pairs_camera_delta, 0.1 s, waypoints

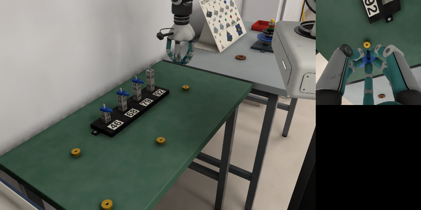R 93 -184 1154, 2 85 53, 36 -50 79, 21, tips 0 -19 145, 18 -6 146, 10 14 145, -11 16 146, -19 -7 146. Base. Camera 599, -2 -85 -53

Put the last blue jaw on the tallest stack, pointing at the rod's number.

position x=-57 y=-10 z=-17 rotation rx=+0.3 ry=+15.6 rz=+9.8 grip=-15 thumb thumb_x=+0 thumb_y=+15 thumb_z=-9 index index_x=-22 index_y=+7 index_z=-14 middle middle_x=-12 middle_y=-18 middle_z=-14 ring ring_x=+14 ring_y=-20 ring_z=-14 little little_x=+20 little_y=+9 little_z=-12 | base forward=-1 left=+1 turn_left=+0.0
